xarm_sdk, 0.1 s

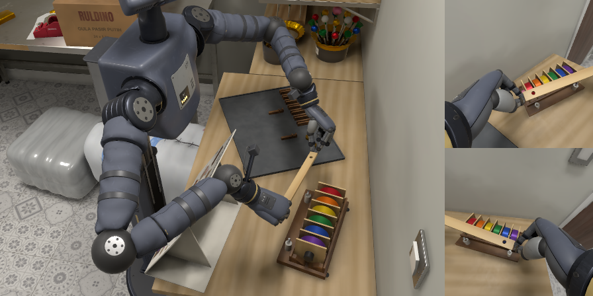R 452 -192 211, 9 41 -91, 98 -21 0, 0, tips 12 42 124, 17 50 125, 7 45 63, -10 43 56, -22 42 51. L 505 73 210, -8 -41 -91, -98 20 0, 0, tips 14 -40 124, 17 -51 126, 7 -43 69, -10 -41 61, -22 -40 55. Base. Camera 569 -931 1170, -25 67 -69, 95 31 -4
right.set_servo_cartesian([452.2, -191.6, 210.6, 179.8, -25.0, 78.1])
right.set_gripper_position(0)
right.move_thumb(12.2, 41.8, 123.7)
right.move_index(16.9, 49.6, 125.1)
right.move_middle(6.6, 45.0, 62.6)
right.move_ring(-9.9, 43.3, 55.8)
right.move_little(-22.1, 41.9, 50.9)
left.set_servo_cartesian([504.5, 73.0, 209.6, -180.0, -24.9, -101.3])
left.set_gripper_position(0)
left.move_thumb(14.4, -39.8, 124.0)
left.move_index(17.5, -51.3, 125.5)
left.move_middle(6.7, -43.4, 68.6)
left.move_ring(-10.1, -40.9, 60.8)
left.move_little(-21.8, -40.2, 54.6)
base.move(0.0, 0.0, 0.0)

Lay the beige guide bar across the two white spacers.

right.set_servo_cartesian([452.6, -189.7, 210.8, 179.9, -25.1, 78.4])
right.move_thumb(15.2, 42.9, 122.7)
right.move_index(18.0, 48.5, 125.1)
right.move_middle(6.6, 45.1, 62.5)
right.move_ring(-9.9, 43.2, 55.9)
right.move_little(-22.0, 42.3, 50.1)
left.set_servo_cartesian([503.7, 70.7, 209.9, -180.0, -25.1, -101.5])
left.move_thumb(14.6, -42.9, 123.0)
left.move_index(18.2, -47.7, 124.5)
left.move_middle(6.6, -43.4, 68.9)
left.move_ring(-10.3, -40.5, 61.3)
left.move_little(-21.5, -40.2, 54.4)
base.move(-0.1, 0.0, 0.0)
